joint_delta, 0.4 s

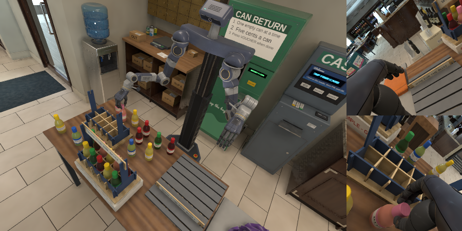R joints 61 20 -45 88 24 -66 -17, 507 -346 130, 0 0 -100, 100 1 0, 22, tips 15 25 125, 24 61 126, 7 62 126, -10 41 66, -21 39 60. L joints 80 31 -37 117 46 -91 -14, 424 410 347, 24 1 -97, -97 -4 -24, 96, tips 15 12 123, 21 -106 124, 4 -106 125, -13 -107 122, -28 -104 102. Torso joints 787. Base. Camera 1110 487 1013, -63 -38 -67, -63 76 15

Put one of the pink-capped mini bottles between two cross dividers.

R499505502508501489505483t501517496i499494497m499493497r500500497l501500497 B500500500
